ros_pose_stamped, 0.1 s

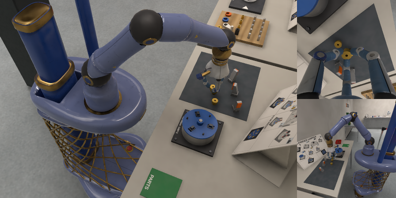R 467 226 937, 1 1 -100, -45 89 0, 20, tips 0 -17 146, 16 10 146, -15 10 146. Base. Camera 550 -569 1817, -27 56 -78, 91 42 -2
pose: {position: {x: 0.4672, y: 0.2258, z: 0.9374}, orientation: {x: -0.231, y: 0.973, z: 0.003, w: 0.005}}
gripper: {position: 0.0196}
thumb: {thumb_x: 0.0000, thumb_y: -0.0171, thumb_z: 0.1463}
index: {index_x: 0.0157, index_y: 0.0096, index_z: 0.1459}
middle: {middle_x: -0.0150, middle_y: 0.0096, middle_z: 0.1458}
base: {forward: 0.0000, left: 0.0000, turn_left: 0.000}

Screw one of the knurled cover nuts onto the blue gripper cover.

pose: {position: {x: 0.4763, y: 0.1689, z: 0.9532}, orientation: {x: -0.319, y: 0.948, z: -0.002, w: 0.001}}
gripper: {position: 0.0046}
thumb: {thumb_x: 0.0000, thumb_y: -0.0060, thumb_z: 0.1420}
index: {index_x: 0.0036, index_y: 0.0019, index_z: 0.1396}
middle: {middle_x: -0.0031, middle_y: 0.0016, middle_z: 0.1396}
base: {forward: 0.0002, left: 0.0000, turn_left: 0.000}
